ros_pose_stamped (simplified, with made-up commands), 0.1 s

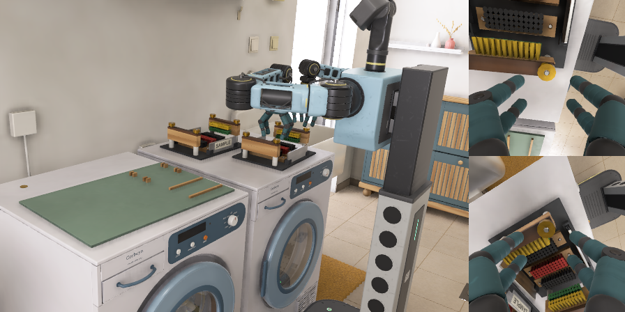R 399 -213 991, 0 0 -100, -89 45 0, 58, tips 18 -37 131, 19 37 131, -19 37 131, -19 -37 131. L 374 46 990, 0 0 -100, -99 -14 0, 58, tips 18 37 131, 19 -36 131, -19 -36 131, -19 36 131. Base. Camera -478 1460 1420, 56 -77 -30, -80 -60 6
right_pose: {position: {x: 0.3991, y: -0.2131, z: 0.9906}, orientation: {x: -0.525, y: 0.851, z: 0.000, w: 0.002}}
right_gripper: {position: 0.0581}
right_thumb: {thumb_x: 0.0183, thumb_y: -0.0374, thumb_z: 0.1308}
right_index: {index_x: 0.0186, index_y: 0.0369, index_z: 0.1309}
right_middle: {middle_x: -0.0186, middle_y: 0.0368, middle_z: 0.1308}
right_ring: {ring_x: -0.0186, ring_y: -0.0369, ring_z: 0.1311}
left_pose: {position: {x: 0.3744, y: 0.0463, z: 0.9897}, orientation: {x: -0.755, y: 0.655, z: -0.001, w: 0.000}}
left_gripper: {position: 0.0576}
left_thumb: {thumb_x: 0.0184, thumb_y: 0.0374, thumb_z: 0.1309}
left_index: {index_x: 0.0186, index_y: -0.0364, index_z: 0.1309}
left_middle: {middle_x: -0.0186, middle_y: -0.0364, middle_z: 0.1310}
left_ring: {ring_x: -0.0186, ring_y: 0.0361, ring_z: 0.1313}
base: {forward: 0.0000, left: 0.0000, turn_left: 0.000}

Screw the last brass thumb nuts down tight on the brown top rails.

right_pose: {position: {x: 0.3745, y: -0.2218, z: 1.0370}, orientation: {x: -0.525, y: 0.851, z: 0.000, w: 0.001}}
right_gripper: {position: 0.0601}
right_thumb: {thumb_x: 0.0183, thumb_y: -0.0382, thumb_z: 0.1308}
right_index: {index_x: 0.0186, index_y: 0.0384, index_z: 0.1308}
right_middle: {middle_x: -0.0186, middle_y: 0.0383, middle_z: 0.1308}
right_ring: {ring_x: -0.0186, ring_y: -0.0384, ring_z: 0.1310}
left_pose: {position: {x: 0.3517, y: 0.0545, z: 1.0362}, orientation: {x: -0.755, y: 0.655, z: -0.001, w: 0.000}}
left_gripper: {position: 0.0597}
left_thumb: {thumb_x: 0.0184, thumb_y: 0.0382, thumb_z: 0.1309}
left_index: {index_x: 0.0186, index_y: -0.0379, index_z: 0.1309}
left_middle: {middle_x: -0.0186, middle_y: -0.0378, middle_z: 0.1310}
left_ring: {ring_x: -0.0186, ring_y: 0.0375, ring_z: 0.1312}
base: {forward: 0.0000, left: -0.0002, turn_left: 0.000}
